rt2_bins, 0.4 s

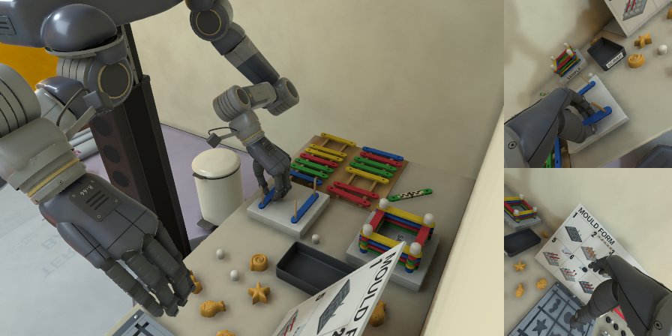R 371 -473 1053, 0 0 -100, 100 0 0, 96, tips 15 -12 123, 21 106 124, 4 106 125, -13 107 122, -28 104 102. L 340 -32 823, 0 0 -100, -98 21 0, 14, tips 15 -32 125, 23 -61 125, 6 -61 125, -10 -40 64, -21 -39 58. Base. Camera 629 -660 1397, -38 72 -58, 90 43 -7

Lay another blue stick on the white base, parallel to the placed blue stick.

0 128 128 128 128 128 128 0 128 128 128 128 128 128 128 128 128 128 128 128 128 128 128 128 128 128 128 128 128 208 127 132 129 128 125 128 128 125 128 128 128 128 128 128 128 128 128 128
